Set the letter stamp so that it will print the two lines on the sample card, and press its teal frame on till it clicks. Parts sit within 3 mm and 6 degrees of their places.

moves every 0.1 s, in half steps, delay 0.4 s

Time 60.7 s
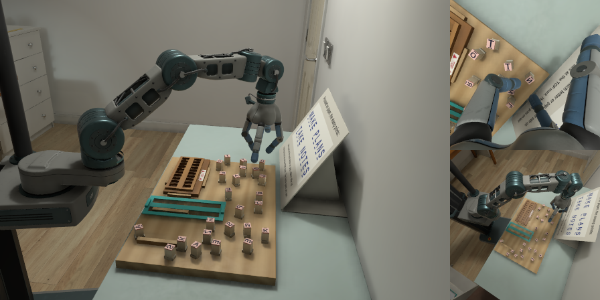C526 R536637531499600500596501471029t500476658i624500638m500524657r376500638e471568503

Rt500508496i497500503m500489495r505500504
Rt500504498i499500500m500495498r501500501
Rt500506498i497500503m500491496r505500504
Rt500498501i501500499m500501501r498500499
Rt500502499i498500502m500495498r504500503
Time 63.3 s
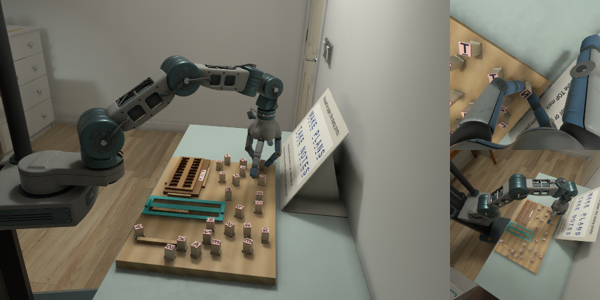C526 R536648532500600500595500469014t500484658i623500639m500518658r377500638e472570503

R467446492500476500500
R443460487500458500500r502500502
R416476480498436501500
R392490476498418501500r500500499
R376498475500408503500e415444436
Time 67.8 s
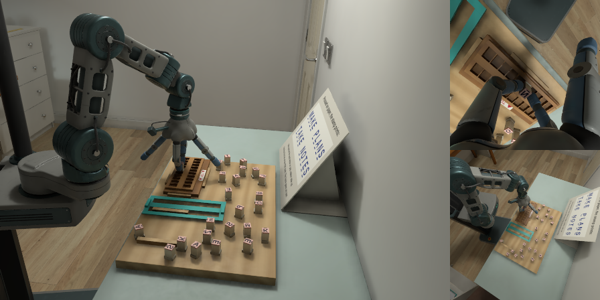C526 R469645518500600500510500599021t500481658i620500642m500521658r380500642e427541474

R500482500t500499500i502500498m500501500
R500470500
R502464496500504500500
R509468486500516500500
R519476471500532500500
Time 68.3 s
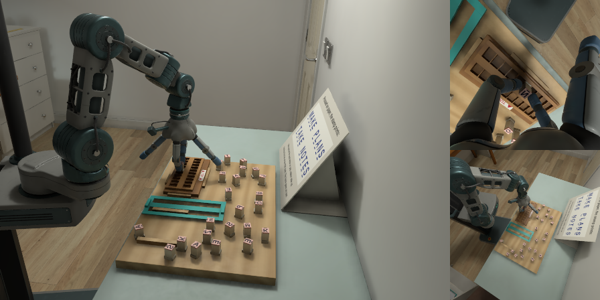C526 R469644518500600500510500599024t500479658i623500639m500521658r377500639e427540473

R534488452500554500500
R547496435500574500500
R554500422500588500500
R557500415500594500500
R558500414499596498500
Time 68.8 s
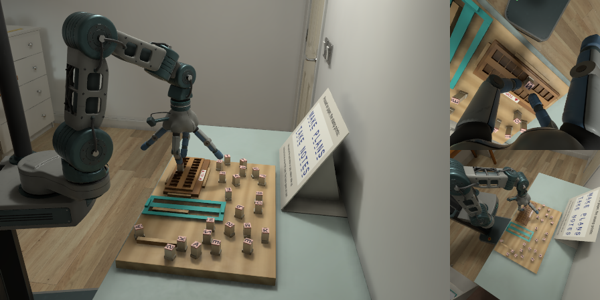C526 R471637514500600500527500596025t500478658i624500638m500522658r376500638e424540469

R558500414499596498500e522508479
R560500416500596500500
R557500413500596500500
R558500414499596498500
R560500416499596498500
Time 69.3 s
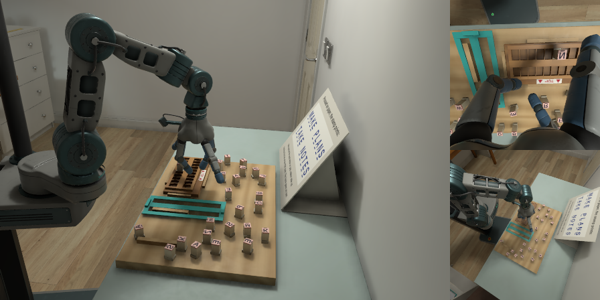C526 R486636493500600500589500545025t500478658i624500638m500522658r376500638e428540464

R558500414499596498500
R558500414499596498500
R560500416499594498500
R558502417499594498500
R553506423499586498500
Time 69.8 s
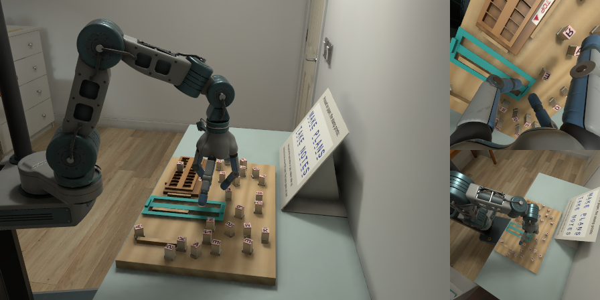C526 R502636470500600500591500458025t500478658i624500638m500522658r376500638e437543459

R544510435499574498500e538526474
R533514453499552498500e529522479
R520518470499532498500
R509516488499514498500
R502512499
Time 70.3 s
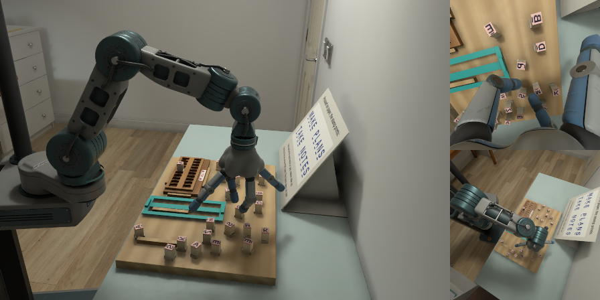C526 R516637448499600500530500405025t500478658i624500638m500522658r376500638e450549454

R500508500
hold
hold
hold
hold
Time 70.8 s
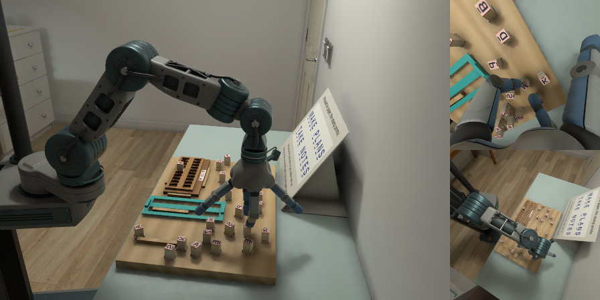C526 R520641442500600500509500400025t500478658i624500638m500522658r376500638e453552452

hold
R497510502
R494522502
R496530501
R500532500
R500522500
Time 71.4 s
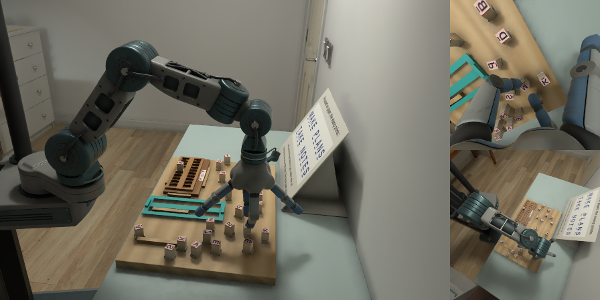C526 R520642443500600500509500400025t500478658i624500638m500522658r376500638e453552452

R500512500t500506499m500494499
hold
Rt500506500m500494500
Rt500502500m500499500
R500498500t500501499i499500501m500497498r502500502
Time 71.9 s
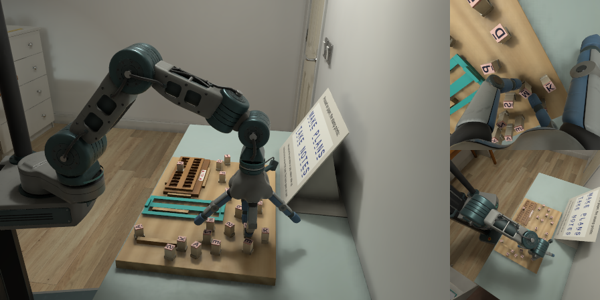C526 R519648443500600500509500400023t500479658i624500638m500521658r376500638e454553452

R500486500i498500502r504500503
R498468501i497500502r504500504
R497450502i498500502m500498499r504500503
R493440508500494500500i498500502r503500502
R480446523500482500500i497500503r502500502
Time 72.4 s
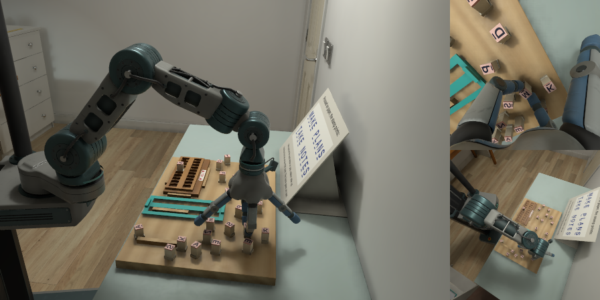C526 R520647443500600500509500400016t500483657i623500639m500518657r378500639e454553452

R464458542500468500500i498500502
R445478563501450502500i500500499
R431492581501436502500
R422500590501430502500i501500499r498500498
R418500594498426501500
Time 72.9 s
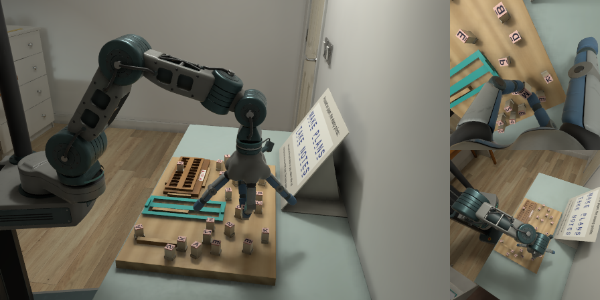C526 R515634447501600500522499402016t500483657i619500642m500518657r381500643e446547454

R418500594500426503500
R418500594501426502500i498500501
R421502591501428502500
R424502586501432502500i498500502e460496500
R440504570500444503500
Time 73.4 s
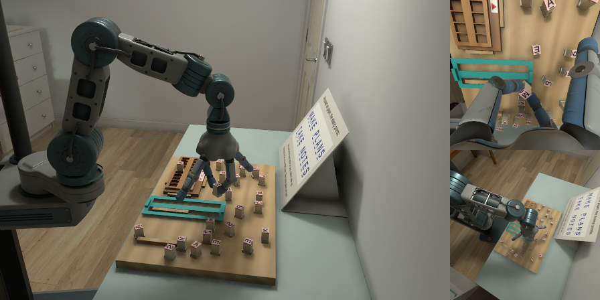C526 R495633471501600499576499435016t500483657i620500641m500518657r380500642e429540460

R455504551501458502500
R475504531501476502500
R490504513i502500498
R498502504501498502500
hold
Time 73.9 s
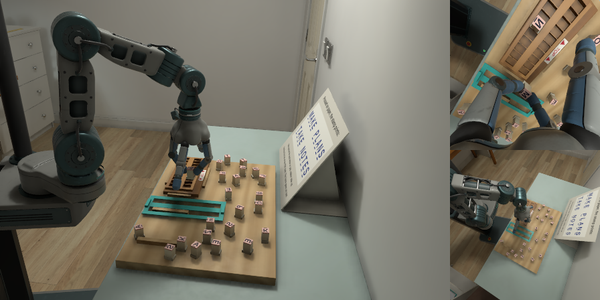C526 R478634491501600499599499485016t500483657i618500643m500518657r380500642e419539461

R500500500
Ri499500500
hold
Ri498500502
hold
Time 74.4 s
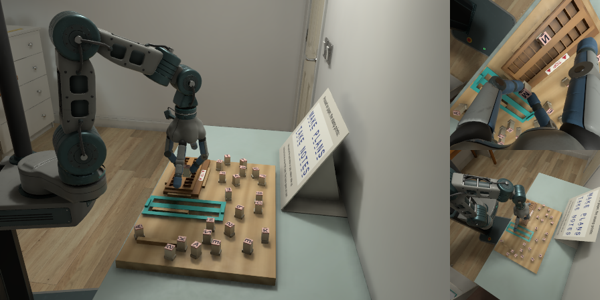C526 R476635493500600500599500489016t500483657i620500642m500518657r380500642e419539461

hold
R498508501
R498516501i502500498
R498524501
R500530500
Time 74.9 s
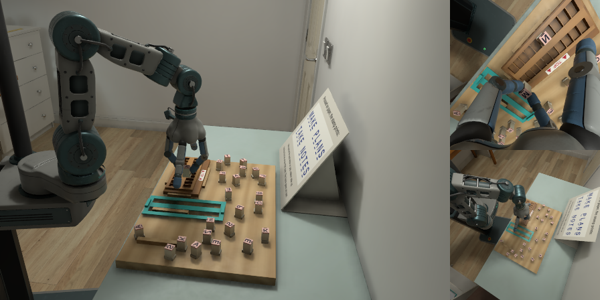C526 R476635492500600500599500489016t500483657i618500643m500518657r380500642e419539461

R500530500
R500526500
R499520498
R499514498
R500510500
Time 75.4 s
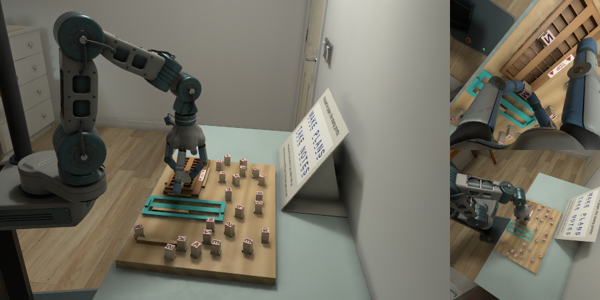C526 R476641493500600500599500489016t500483657i620500642m500518657r380500642e422539463

R500508500
hold
hold
R500500500
hold
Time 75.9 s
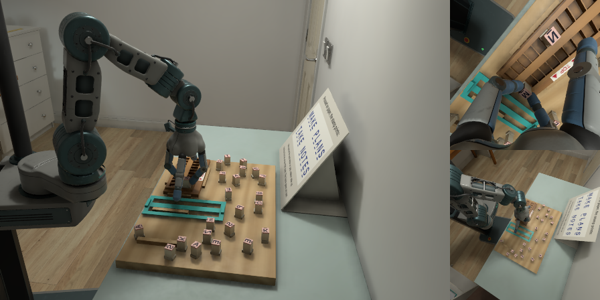C526 R476645493500600500599500489016t500483657i620500642m500518657r380500642e424539464

hold
Rt500501500m500499500
Rt500501500m500501500
Rt500498500m500502500
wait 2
Rt500498500i501500499r499500499
R500496500i503500498r498500498
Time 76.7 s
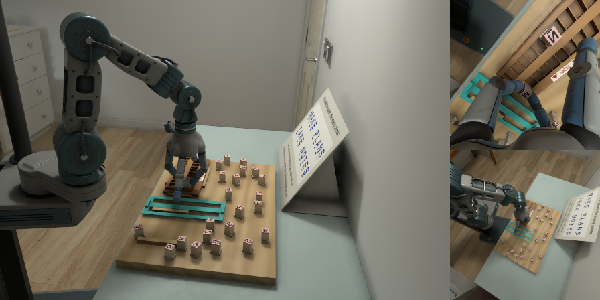C526 R476645493500600500599500489018t500482657i620500642m500519658r380500642e424539464

R500486500i503500497r497500497
R500476500t500498500m500502500
R500466500i502500498r498500498
R502466489500494500500t500499500
R506472471500486500500
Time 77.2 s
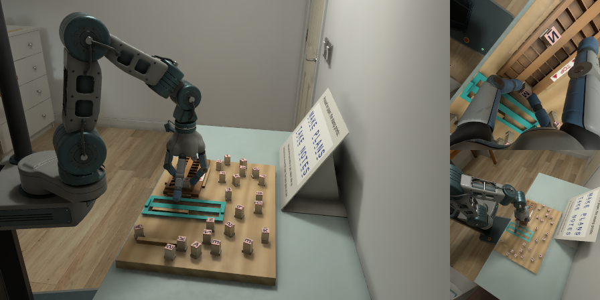C526 R476644492500600500599500489022t500479657i622500640m500520657r378500640e423539464

R511482442498474501500
R518492414498462501500
R520498393500452500500
R522500382500446500500
R522500376500444500500
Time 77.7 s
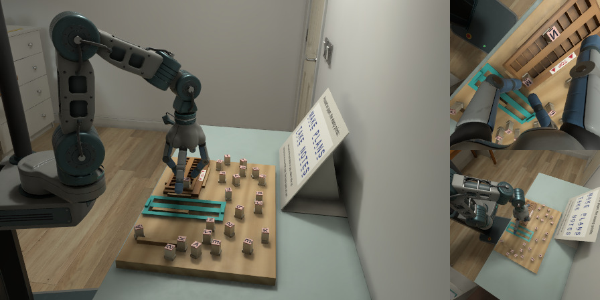C526 R477637486501600500600499499025t500478657i624500638m500522657r376500638e418539460

R524500375500442500500
R524500375499442498500
R522500376497442500500
R522504382497446500500
R521508394499452498500
